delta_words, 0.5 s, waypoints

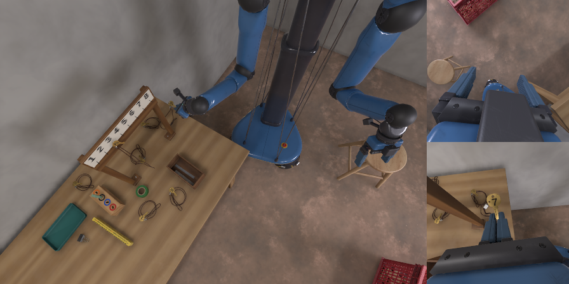R -248 920 552, -59 71 39, 50 -5 86, 7. L 554 846 239, 5 92 -38, -99 0 -13, 94. Base. Camera 1102, -7 93 37, 100 8 0

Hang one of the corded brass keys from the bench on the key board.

R left 7 up 53 near 42 tipaway 14 ccw 10 tipleft 6 close 7 B500500500
